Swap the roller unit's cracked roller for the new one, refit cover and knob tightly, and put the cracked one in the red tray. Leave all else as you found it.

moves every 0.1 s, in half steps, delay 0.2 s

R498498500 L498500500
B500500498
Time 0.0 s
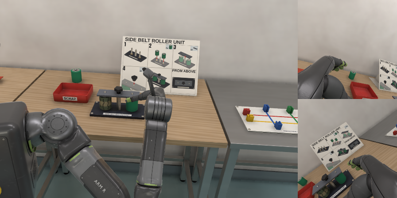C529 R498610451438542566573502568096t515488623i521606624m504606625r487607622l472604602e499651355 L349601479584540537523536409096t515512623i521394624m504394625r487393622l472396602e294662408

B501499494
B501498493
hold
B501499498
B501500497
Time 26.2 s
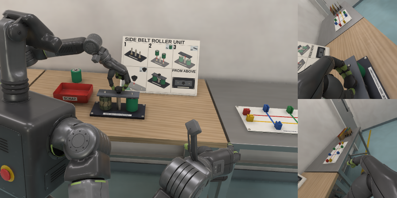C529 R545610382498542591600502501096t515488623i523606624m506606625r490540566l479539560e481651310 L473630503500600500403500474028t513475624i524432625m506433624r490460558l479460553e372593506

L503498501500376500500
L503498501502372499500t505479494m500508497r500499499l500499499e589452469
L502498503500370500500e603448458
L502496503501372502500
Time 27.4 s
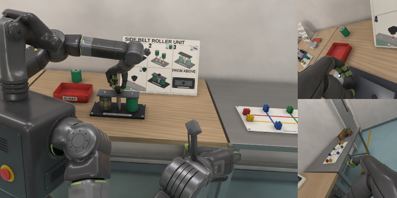C529 R546610381499542591600502501096t515488623i523606624m506606625r490540566l479539560e481651310 L473629503500600501584500445031t512477624i524431625m505430625r491458556l478458551e416577481

hold
Li500499500
Lt500501500
L498500501498514501500
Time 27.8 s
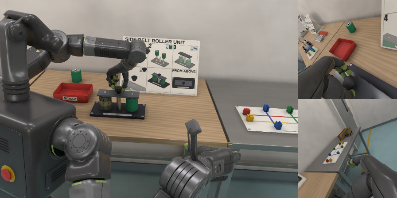C529 R545610382498542591600502501096t515488623i523606624m506606625r490540566l479539560e481651310 L473629503501600500585500448035t513478624i524428625m505429625r490458556l478458551e417577480

L497500502498554501500e464496529
L497500502500596500500e435494551
L497498502502618499500
L498498501502624499500t501501500r500502502l500501503
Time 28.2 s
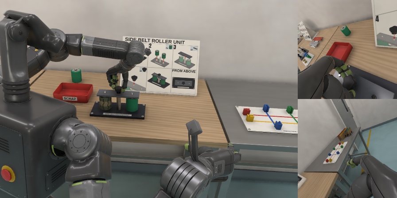C529 R546610382498542591600502501096t515488623i523606624m506606625r490540566l479539560e481651310 L473629503500600500566500425035t512479624i524428625m505429625r490458556l478458551e411576485

L498498501500624500500t502501500i500499500m501499500r500501506
L498500501500626500500t502500500e398518555
L498500501500624500500r500500503l501502503
L498500501500624500500r500500502l500501503
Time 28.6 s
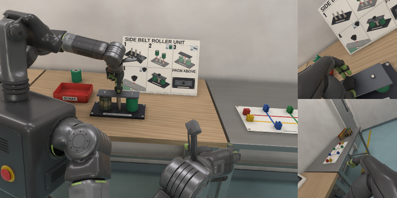C529 R546610382498542591600502501096t515488623i523606624m506606625r490540566l479539560e481651310 L473629503500600500491500400037t514480624i524428625m506428625r490460561l478459554e393575495

L497500502498624501500r500500502e406546538
L497500502498624501500l500500502
L498500504499618498500r500500502
L500500504499610498500r500500502l501500502
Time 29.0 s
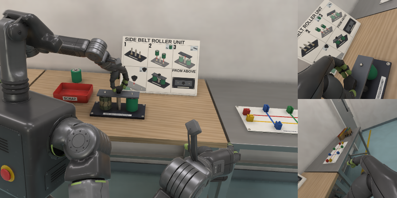C529 R545610382498542591600502501096t515488623i523606624m506606625r490540566l479539560e481651310 L473629503499600500422499438037t514479624i524427625m506428625r490460563l478460557e375584503

L500500504497606499500e491552512
L499500503498604501500r500500502e515560510
L499500503499608498500t501496500i499504500m500504500l500501501e541568506
L498502501500612500500
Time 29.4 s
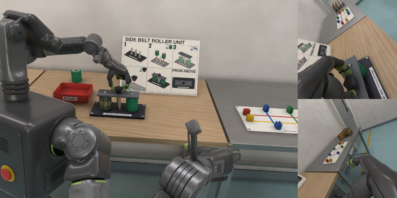C529 R546610382498542591600502501096t515488623i523606624m506606625r490540566l479539560e481651310 L473629503499600501400499503037t514479624i524427625m506428625r490460565l479460559e372594506

L498500501499602498500t500496500i500504500m500504500
L500500500500568500500t500496500i500501500m500501500
L498500501500516500500t501481495i499509498m500507497r500500498l500499498
L497498502501454502500t503466487i498516495m499514494r500500497l501500497
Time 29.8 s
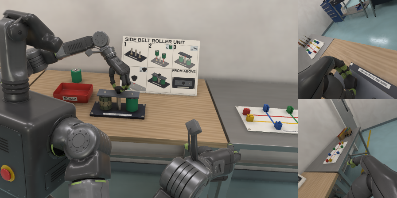C529 R546610382498542591600502501096t515488623i523606624m506606625r490540566l479539560e481651310 L473629503500600500421500561031t515477624i524430625m506432625r491460566l479461560e383603505

L497498502500410500500t503463485i498517495m499515494l501499497
L498498501499390498500t504465486i498518494m499516494r500500497l501499497e431462507
L500498500501390497500t504468488i498518495m500514495r500500497
L500498500501394497500t503471490i498516496m500512496l500500498
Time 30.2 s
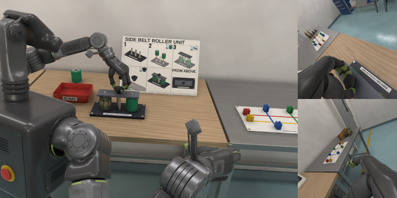C529 R545609382498542591600502501096t515488623i523606624m506606625r490540566l479539560e481651310 L473629503499600500402499521026t515474624i524431625m505433624r491460563l479460556e375600506

L500498500499394498500t503476492i498512497m500510497r499500497l500500498
L500498500499390498500t503483495i498508498m500506498l500500498e525468492
L503498501500382500500t503488498i498506499m501504499r500499497l500499498
L503498501500376500500t503491498i499504499m501502499l500499498
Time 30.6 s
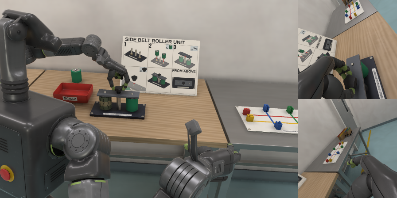C529 R545610382499542591600502501096t515488623i523606624m506606625r490540566l479539560e481651310 L472629503500600500411500454027t514475624i524432625m506433625r490460559l479460553e373591505

L501498502500374500500t503491498r500499498e594450466
L501498502500372500500t504491498i499503499r500499498l500499499e601450458
L501498502500372500500t505488497i499504499m500503499e610458450
L501498502500372500500t505481495i499507498m500506498r499498499e609468441
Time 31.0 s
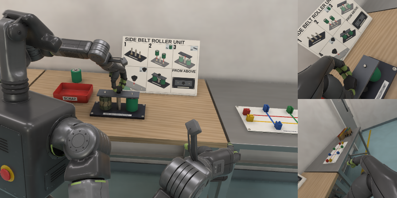C529 R545609382499542591600502501096t515488623i523606624m506606625r490540566l479539560e481651310 L472629503501600500471500404029t513477624i524432625m506433624r490459557l478459552e388583500

L501498502500372500500t506475493i499510497m499509497
Re497500499 L501498502499370503500t504486498i499506499m500505499r500499500e604494437
L499500503499372503500t501500500i499500500m500501500r501501500e600484423
L501498502498394501500t501502500i500499500m501499500e586472422
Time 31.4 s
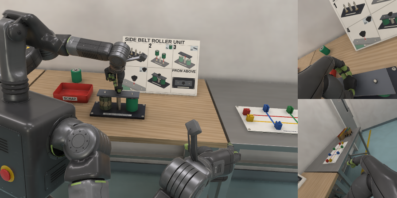C529 R545610381499542591600502501096t515488623i523606624m506606625r490540566l479539560e481651310 L473629503501600500551500414028t512475624i524433625m506433624r490457556l478458551e407580490

L501498502500436500500t501502500i500498500m500498500r500501500
Lt501502500i500497500m500498500
Lt500502500
hold
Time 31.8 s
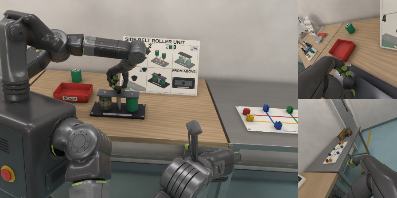C529 R546610382498542591600502501096t515488623i523606624m506606625r490540566l479539560e481651310 L473629503500600501585500447033t513478624i523430625m506430625r490458556l478458551e417576480

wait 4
Lm500500499
hold
hold
hold
L497500499500544500500e473500526
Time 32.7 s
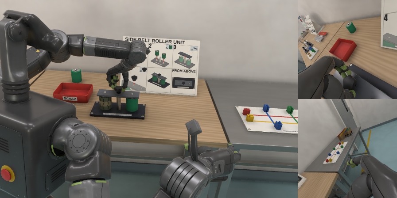C529 R546610382498542591600502501096t515488623i523606624m506606625r490540566l479539560e481651310 L473629503500600500585500447036t513479624i523429625m506429624r490458556l478458551e417577480

L498500501500590500500e435498551
L497498502500622500500
L497496502500628500500
L498498501500628500500t501500500i500499500m500499501r500501502l500501501
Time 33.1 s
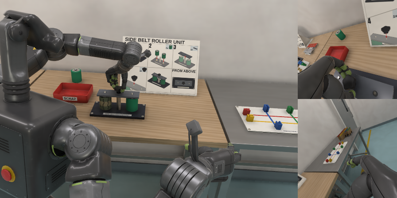C529 R546610382498542591600502501096t515488623i523606624m506606625r490540566l479539560e481651310 L473629503500600500553500415036t513479624i523429625m506429624r490458556l478458551e408576487

L500500500500628500500t502500500r500501506l500502505
L500500500500626500500m500498501l500501503
L498500501500624500500l501501505
L497500502498624501500r500500502l501501504
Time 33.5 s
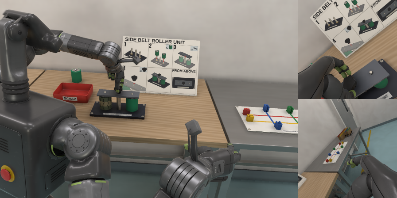C529 R546610382498542591600502501096t515488623i523606624m506606625r490540566l479539560e480651310 L473629503500600500473500404037t514479624i523428625m506428625r490460561l478460555e389576497

L497500502497622499500r500500502
L499500503497616499500r500500502
L499500503499608498500r500500502l500500501
L499500503499606498500r500500502
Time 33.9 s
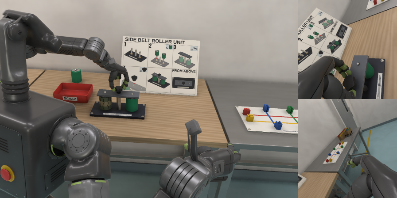C529 R545610382498542591600502501096t515488623i523606624m506606625r490540566l479539560e481651310 L473629503499600500413500451037t514479624i523428625m506427625r490460564l479461559e373586504

L499500503499606498500
L499500503498606501500t501497500i500503500m500503500e541576506
L499502503498612501500t501495500i500505500m500505500
L498502501500612500500
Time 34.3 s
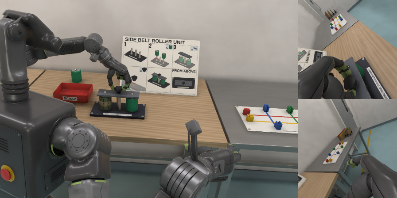C529 R546610382498542591600502501096t515488623i523606624m506606625r490540566l479539560e481651310 L473629503500600501402500517036t515479624i523428625m506428625r490460566l479461559e374598506

L498500501499580498500i500501500m500501500
L497500499500536500500t501482495i499508497m500506497r500500498l500500499
L497500502501470502500t502467488i499514495m499513494r500500497l500500497
L498498501501418502500t502464485i498517494m499515493l501500497
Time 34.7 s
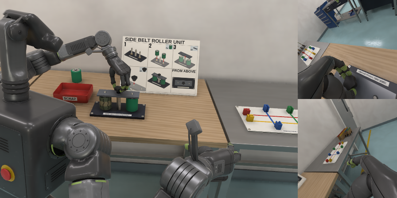C529 R546610382498542591600502501096t515488623i523606624m506606625r490540566l479539560e481651310 L473629503500600500424501565030t516476624i523431625m506432625r490460565l479461559e385604505

L498498501502390499500t503464486i498518495m499516494r500500497e425468511
L500498500501386497500r500500497l501499498
L500498500501388497500t503466487l500500498
L500498500499392498500t503470489i498515496m500513495r499500497l500500498
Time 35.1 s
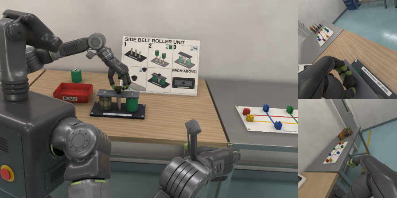C529 R545609382498542591600502501096t515488623i523606624m506606625r490540566l479539560e480651310 L473629503499600501401499511027t515474624i524432625m505433624r491460562l479460556e374599506

L501498502499392498500t502478493i498510497m501509497l500500498e519468493
L501498502499384498500t503484496i499507498m501506498r500499497l500499498
L501498502499374498500t502489498i499505499m501504499l500499498
L501498502500370500500t502491498i500503499m500502499r500499498l500499498e590452471
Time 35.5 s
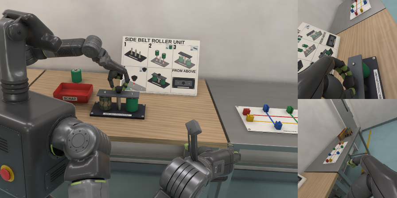C529 R546610382498542591600502501096t515488623i523606624m506606625r490540566l479539560e480651310 L473629503500600500417500444028t514475624i524433625m506432625r490460559l479460553e375593505

L501498502500370500500t503490498m500503499r499499499e603452461
L498498501501370502500t504485497i499505499m500505499l500499499e610450450
Re500502500 L498498501499372503500t505479494i498508498m500509497r500498499e607442437
L498498501499372503500t506475492i498511497m500511496e604456432
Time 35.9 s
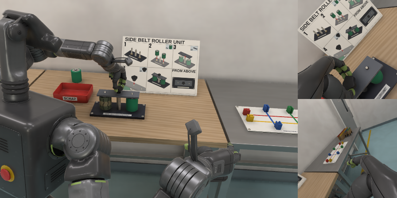C529 R546610382498542591600502501096t515488623i523606624m506606625r490540566l479539560e481651310 L473629503501600500486500401029t513476624i524432625m506432625r490458557l478459551e392584499

L499498503500370500500t504484496i499507498m500507498r500499500
L498500501500370500500t500497500i500502500m500502500r500501500e602492429
L498498501498384501500t499502500i500499500m500499500e589480423
L500496500498426501500t500502500i500498500m500498500
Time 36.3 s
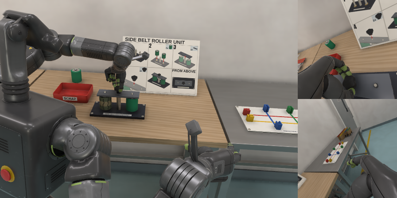C529 R546610381499542591600502501096t515488623i523606624m506606625r490540566l479539560e481651310 L473629503501600500563500423029t513476624i523432625m506432625r490457556l478458551e410579487

L500498500498468501500t501502500i500497500m500498500
Lt501502500i500498500m500498500
Li500498500
L497498499500502500500t500502500i500499500r500500501l500501501
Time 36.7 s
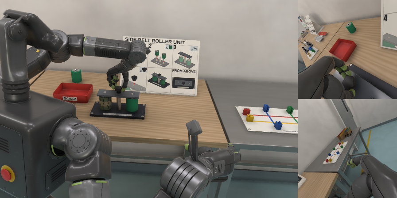C529 R546610382498542591600502501096t515488623i523606624m506606625r490540566l479539560e480651310 L473629503500600500585500448034t513478624i524429625m507429625r490458556l478458551e417577480

L497500499500534500500t501501500r500501504l501502503e480496517
L498498501500578500500i500499500l501502505e448494541
L498498501500612500500r500501507l500500504e422492557
L498494501500624500500t501500500l500501503
